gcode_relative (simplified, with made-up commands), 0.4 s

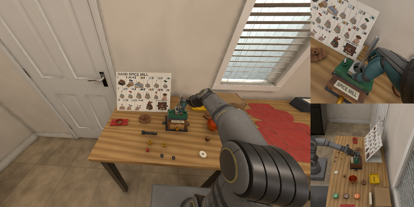R 516 48 141, -1 40 -92, 100 1 0, 26, tips 13 12 105, 13 63 105, 6 38 53. Base. Camera 25 164 571, 78 5 -63, 6 -100 0

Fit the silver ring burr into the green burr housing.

G91 G1 X1.7 Y0.7 Z-5.9 A-0.1 B0.5 C-0.5 S10.2
